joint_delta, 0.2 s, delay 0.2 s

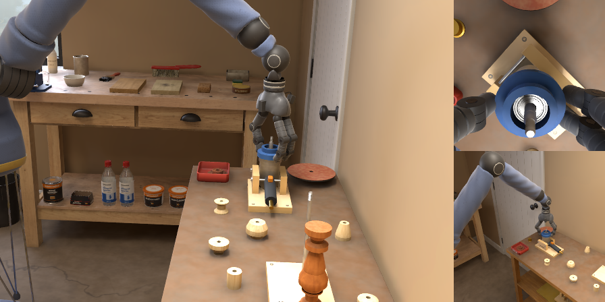R joints -17 144 -46 97 -15 44 -141, 488 -891 998, 1 0 -100, -24 -97 0, 67, tips 0 -46 176, 15 44 178, -15 44 178. Torso joints 579. Base. Camera -795 -1697 1504, 76 57 -32, 61 -79 4

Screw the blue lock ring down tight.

R554445562489341481931485t500520497i500485498m500486498 B500500500
